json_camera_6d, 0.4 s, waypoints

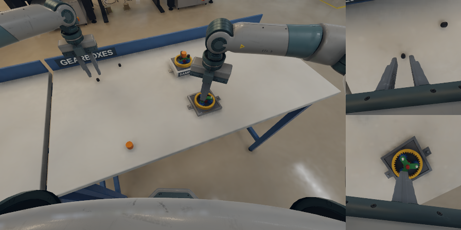R 126 -76 641, 0 53 85, 94 28 -18, 0. L -374 -201 735, 0 54 84, 94 -30 19, 32. Base. Camera 564, 0 -54 -84
{"right": {"position": [0.126, -0.076, 0.641], "rotation": [0.331, -0.798, 0.504, 0.944, 0.279, -0.178], "gripper": 0.000}, "left": {"position": [-0.374, -0.201, 0.735], "rotation": [-0.352, -0.790, 0.502, 0.936, -0.297, 0.189], "gripper": 0.032}, "base": [0.000, 0.000, 0.000]}

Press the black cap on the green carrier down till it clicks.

{"right": {"position": [0.127, -0.076, 0.640], "rotation": [0.316, -0.798, 0.513, 0.949, 0.264, -0.174], "gripper": 0.000}, "left": {"position": [-0.374, -0.197, 0.744], "rotation": [-0.357, -0.787, 0.503, 0.934, -0.300, 0.192], "gripper": 0.032}, "base": [0.000, 0.001, -0.001]}
